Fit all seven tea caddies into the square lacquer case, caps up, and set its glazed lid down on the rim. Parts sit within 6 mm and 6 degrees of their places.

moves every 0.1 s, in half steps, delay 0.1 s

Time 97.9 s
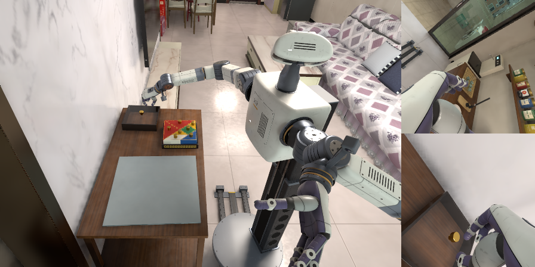C539 R430720589489594534401494487014t515524624i515562626m506543575r490538559l478539559e536659590 L534602308408507461462464585096t515512623i521394624m504394625r487393622l472396602e638628333

R585492448499498497500
R590496448500498500500
R593498447500498500500
R591500444501498498500
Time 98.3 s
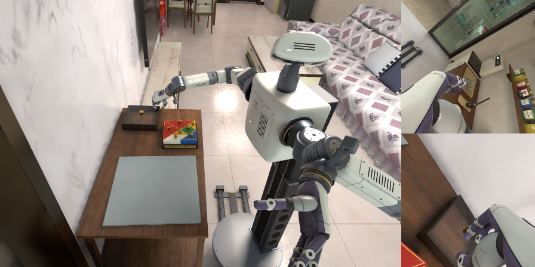C539 R448718578489594533401494485014t515524624i515562626m506543575r490538559l478539559e553665591 L534602308408507461462464585096t515512623i521394624m504394625r487393622l472396602e638628333

R590502443501498498500
R590502443
R584502447501498498500
R572502455e558508484
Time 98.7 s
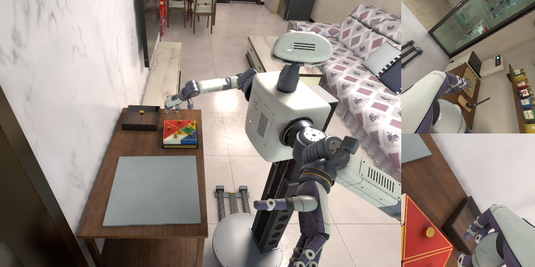C539 R467718567489593534401494484014t515524624i515562626m506543575r490538559l478539559e570672587 L534602308408507461461464585096t515512623i521394624m504394625r487393622l472396602e638628333

R553502465498498499500
R530500480498498499500
R513500490
R503502497
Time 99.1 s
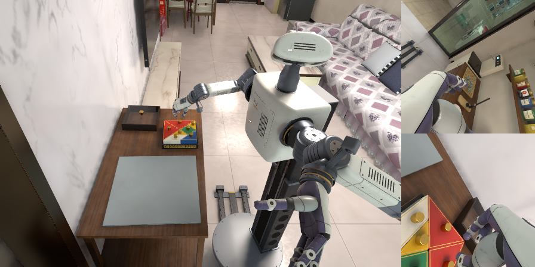C539 R477718560489594533402494482014t515524624i515562626m506543575r490538559l478539559e581674584 L534602308408507461461464585096t515512623i521394624m504394625r487393622l472396602e638628333

hold
hold
hold
R495500502t500496501i500512500r500502505l501500501
R486500507t500488501i500519500
